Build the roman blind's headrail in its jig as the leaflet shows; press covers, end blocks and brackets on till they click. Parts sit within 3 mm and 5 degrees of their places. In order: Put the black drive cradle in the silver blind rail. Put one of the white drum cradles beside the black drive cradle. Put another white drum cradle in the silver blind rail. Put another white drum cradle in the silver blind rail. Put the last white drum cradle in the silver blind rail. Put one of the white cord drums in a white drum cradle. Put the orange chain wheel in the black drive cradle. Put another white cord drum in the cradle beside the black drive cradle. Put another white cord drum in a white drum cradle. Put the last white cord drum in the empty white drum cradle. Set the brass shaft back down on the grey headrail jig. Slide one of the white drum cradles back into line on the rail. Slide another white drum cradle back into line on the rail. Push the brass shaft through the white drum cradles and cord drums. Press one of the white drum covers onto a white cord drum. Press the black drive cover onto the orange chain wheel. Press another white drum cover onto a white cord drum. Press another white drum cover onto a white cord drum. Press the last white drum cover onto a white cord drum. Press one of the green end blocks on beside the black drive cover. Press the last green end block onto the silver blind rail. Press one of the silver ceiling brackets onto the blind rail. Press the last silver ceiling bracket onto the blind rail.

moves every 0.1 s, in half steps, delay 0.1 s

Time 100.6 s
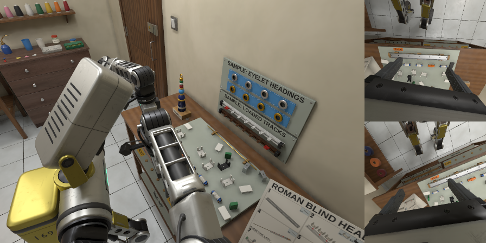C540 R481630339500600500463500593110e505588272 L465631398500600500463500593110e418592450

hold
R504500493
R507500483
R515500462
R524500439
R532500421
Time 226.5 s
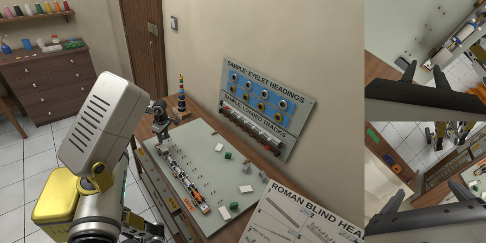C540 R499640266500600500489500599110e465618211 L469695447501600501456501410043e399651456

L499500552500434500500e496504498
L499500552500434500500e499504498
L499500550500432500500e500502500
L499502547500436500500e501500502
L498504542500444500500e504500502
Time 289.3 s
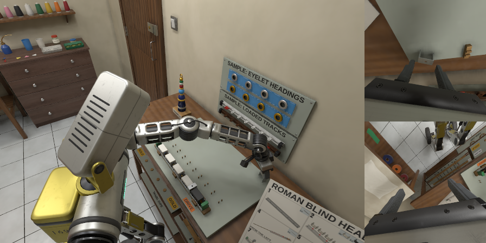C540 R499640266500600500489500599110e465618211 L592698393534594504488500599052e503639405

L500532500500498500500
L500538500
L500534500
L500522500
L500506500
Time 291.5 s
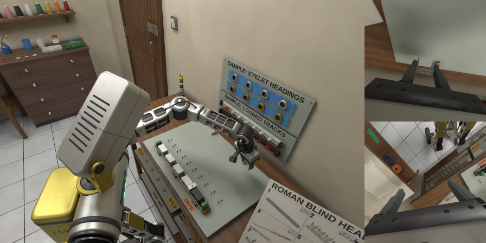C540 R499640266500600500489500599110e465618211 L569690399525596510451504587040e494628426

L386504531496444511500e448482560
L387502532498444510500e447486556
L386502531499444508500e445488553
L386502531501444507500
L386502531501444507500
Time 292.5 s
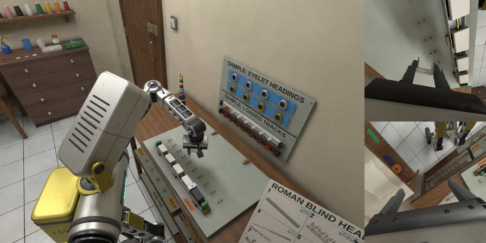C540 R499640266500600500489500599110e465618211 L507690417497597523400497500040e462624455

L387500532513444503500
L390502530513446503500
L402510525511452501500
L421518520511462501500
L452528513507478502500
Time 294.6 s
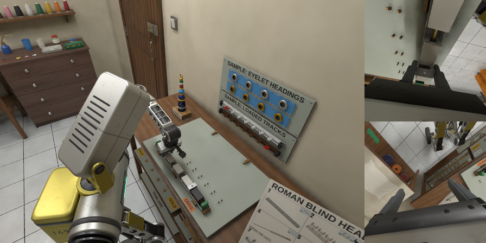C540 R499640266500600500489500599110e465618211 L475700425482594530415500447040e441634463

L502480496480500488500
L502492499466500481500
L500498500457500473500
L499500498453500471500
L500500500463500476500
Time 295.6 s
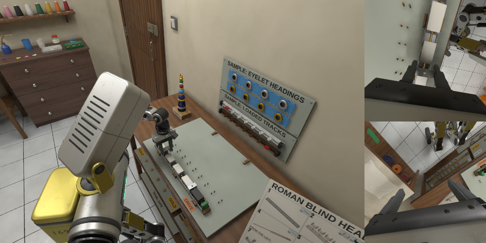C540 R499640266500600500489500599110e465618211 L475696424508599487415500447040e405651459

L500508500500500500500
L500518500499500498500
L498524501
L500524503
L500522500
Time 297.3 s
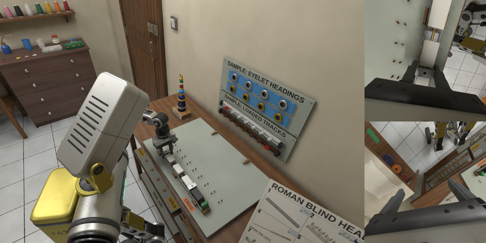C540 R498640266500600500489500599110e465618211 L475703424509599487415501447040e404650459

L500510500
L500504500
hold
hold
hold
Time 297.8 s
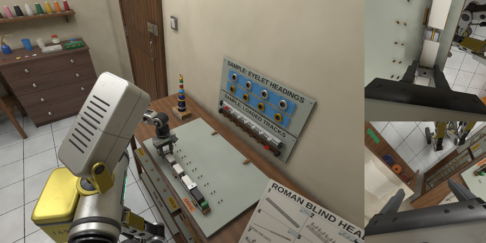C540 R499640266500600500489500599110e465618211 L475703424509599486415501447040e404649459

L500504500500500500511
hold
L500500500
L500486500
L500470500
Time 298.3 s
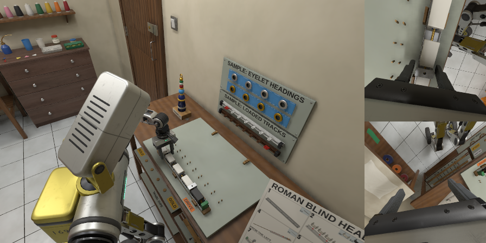C540 R499640266500600500489500599110e465618211 L475703424509599486415501447051e404649459

L503444500
L507422505503500503540
L516410513508500507540
L526408520512500508540
L533414525513500510500
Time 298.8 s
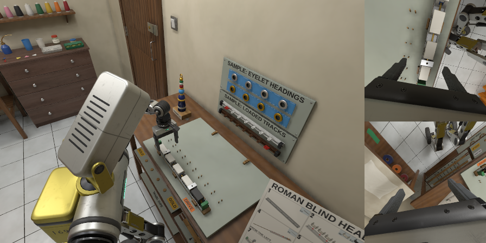C540 R499640266500600500489500599110e465618211 L478684426507599490415501447106e409646461

L533424525513500510500
L525444518511500507500
L516466513507500505500
L506484508
hold
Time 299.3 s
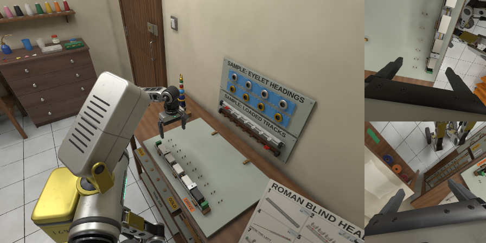C540 R499640266500600500489500599110e465618211 L484668431500600499415500447109e424637464

hold
hold
hold
hold
hold
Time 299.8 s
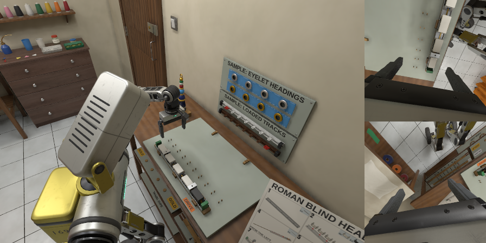C540 R499640266500600500489500599110e465618211 L484668431500600499415500447109e425637464

hold
hold
hold
hold
hold
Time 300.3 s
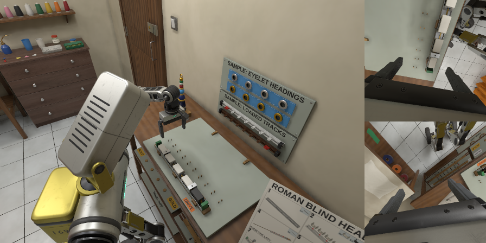C540 R499640266500600500489500599110e465618211 L484668431500600499415500447109e425637464

done
